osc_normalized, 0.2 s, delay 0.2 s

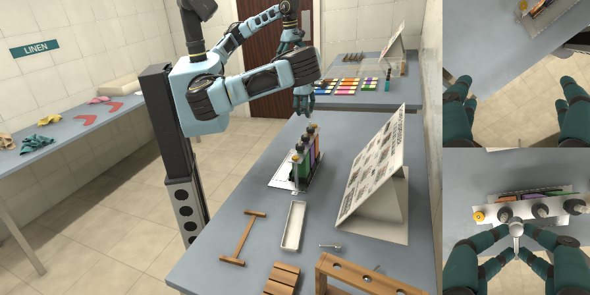R 424 50 240, -1 -1 -100, -59 -80 1, 14, tips 18 -15 129, 19 15 130, -19 9 128, -19 -8 128. L 438 289 401, 0 0 -100, -93 -36 0, 112, tips 19 66 131, 19 -67 131, -19 -66 131, -19 66 131. Base. Camera 153 -1004 686, -7 89 -46, 99 -1 -17

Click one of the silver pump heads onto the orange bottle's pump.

[0.000, 0.000, 0.000, 0.000, 0.000, 0.000, 1.00, 0.000, 0.000, 0.000, 0.000, 0.000, 0.000, 0.000, 0.000, 0.000, 0.000, 0.000, 0.000, -0.001, -0.004, 0.001, 0.000, 0.000, 0.000, -0.99, 0.000, 0.000, 0.000, 0.000, 0.000, 0.000, 0.000, 0.000, 0.000, 0.000, 0.000, 0.000, 0.000, 0.000, 0.000]
